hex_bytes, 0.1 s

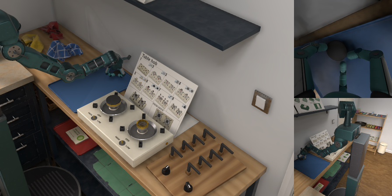R -189 1329 1871, 4 97 24, -15 25 -96, 46, tips 0 -54 148, 17 10 136, -18 10 137. Base. Camera 1343, 0 63 78, 100 0 0

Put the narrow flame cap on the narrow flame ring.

7FE80781C800800800AF5800800800800800800800800800800800800
